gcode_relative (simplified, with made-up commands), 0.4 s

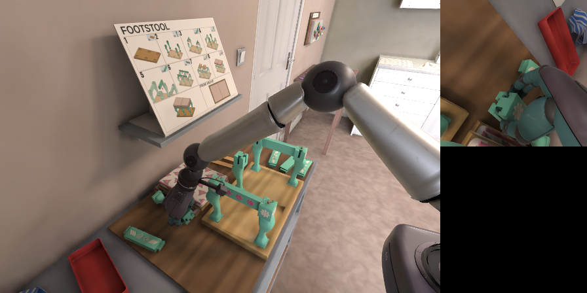R 664 -79 78, 16 -40 -90, 25 90 -35, 33, tips 15 22 124, 23 70 126, 7 69 125, -10 43 56, -22 41 51. Base. Camera 389 325 659, 30 -78 -55, -93 -36 1

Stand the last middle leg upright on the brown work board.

G91 G1 X-3.9 Y-34.3 Z79.3 A-3.7 B3.0 C8.5 S18.3
